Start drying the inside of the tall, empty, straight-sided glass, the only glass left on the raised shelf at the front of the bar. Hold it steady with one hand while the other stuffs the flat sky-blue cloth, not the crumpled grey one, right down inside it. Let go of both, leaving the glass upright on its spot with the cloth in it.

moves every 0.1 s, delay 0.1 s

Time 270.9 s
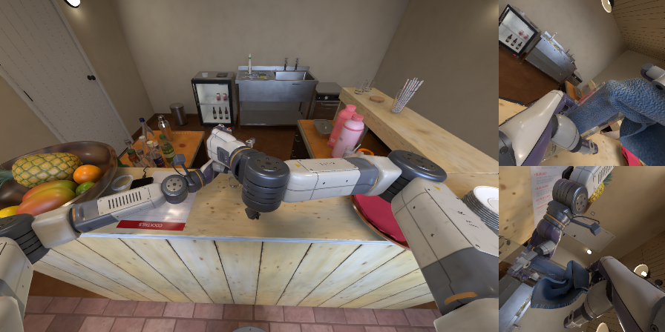C542 R489564345516519597401500517062t515493624i515596626m506543574r490540566l478539560e584566311 L493596357600507507507500400036t516496627i521442625m504449624r488443621l472427610e381585282 E502542

R500479505481500504500
R500482505480500504500
R499486506480500503500
R499489507480500503500e496486502
R499493507481500504500
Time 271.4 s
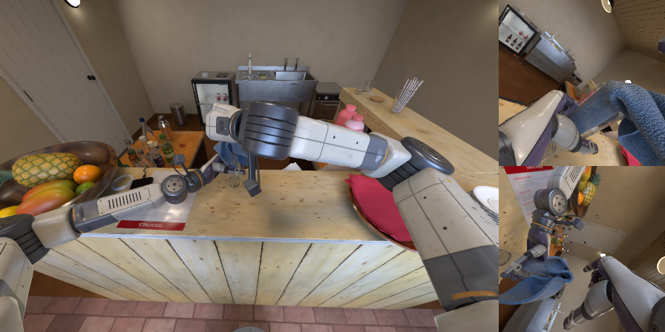C542 R489557347515547587401500517066t515492624i515602625m506543574r490540566l478539560e582559312 L493596357600507507507500400036t516496627i521442625m504449624r488443621l472427610e381585282 E502542

R499495508481500504500 Lm501500500
R499497508480500504500
R499496508480500503500
R499496508480500503500
R498497508481500503500
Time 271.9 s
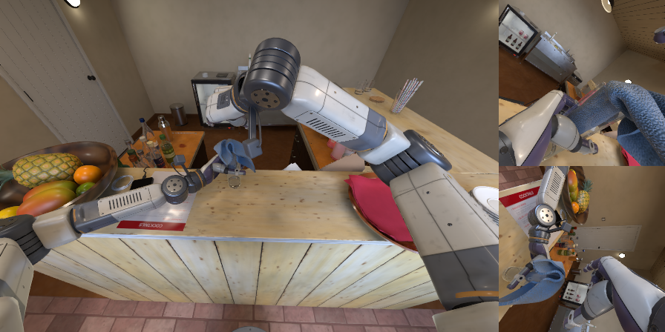C542 R489556350511574566401500517066t515492624i515602625m506543574r490540566l478539560e579556313 L493597357600507507507500400036t516496627i521442625m505449624r488443621l472427610e381586282 E502542

R499497509481500504500 L500500500
R499497508481500504500
R499497509481500504500
R499498507483500503500
hold
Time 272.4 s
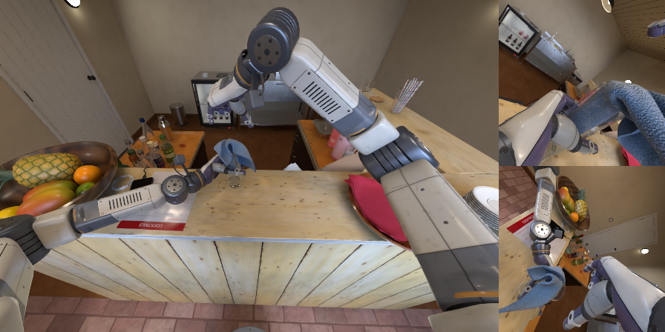C542 R488555352506592539401500516066t515492624i515602625m506543574r490540566l478539560e574555314 L493597357600507507507500400036t516496627i521442625m505449624r488443621l472427610e381586282 E502542

hold
R500500500500500500500 Lm499499500r500502499
hold
hold
R499505493505499499500t500499500i500501500 Lm500502499
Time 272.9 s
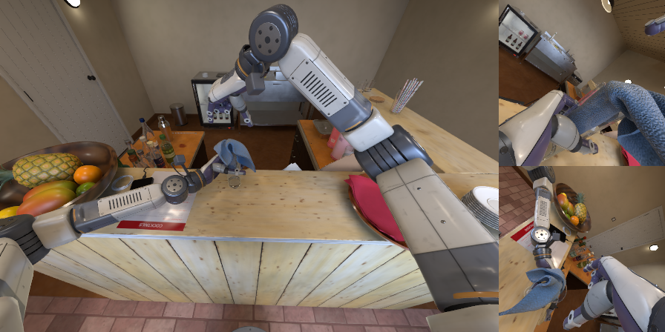C542 R488555353505595530401500516066t515492624i515602625m506543574r490540566l478539560e572554315 L493597357600507507507500400036t516496627i521442625m504448624r488443621l472427610e381586282 E502542

R499510486509498499500t500498500i500502500
R499513482512497498500
R500513482512497498500t500498500i500501500
R499513482512497498500
R499513483511497499500
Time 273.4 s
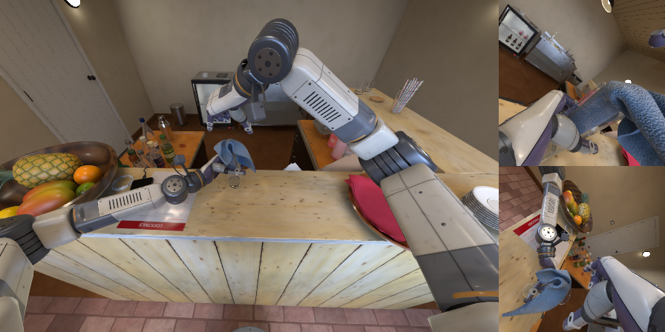C542 R487559348506590544401500513068t515490624i515603625m506543574r490540566l478539560e576558314 L493597357600507507507500400036t516496627i521442625m504449624r488443621l472427610e381586282 E502542

R499513487509498499500
R500513493506498499500
R500514498503499499500
R500514501
R500513503
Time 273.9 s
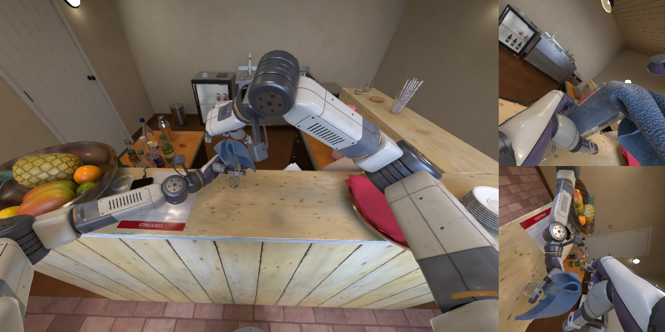C542 R487565343505583555400500509070t515489623i515604624m506543574r490540566l478539560e580562313 L493597357600507507507500400036t516496627i521442625m504449624r488443621l472427610e382586282 E502542

R500512503
R500508502
hold
hold
Rt500508501i500492501
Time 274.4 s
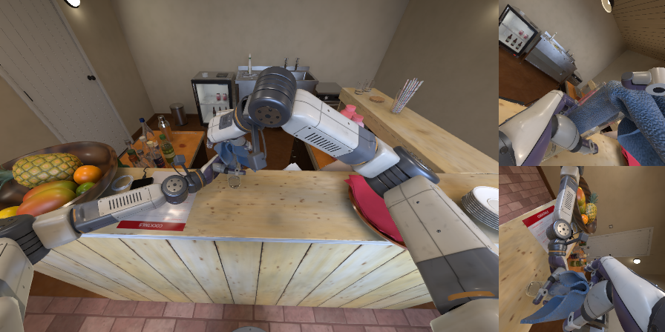C542 R487569344505583556400500509070t515489623i515604624m506543574r490540566l478539560e581565312 L493597357600507507507500400036t516496627i521442625m504449624r488443621l472427610e381586282 E502542

hold
Ri500492501
Rt500504500i500494500
Rt500504500i500494500
Rt500504500i500495500
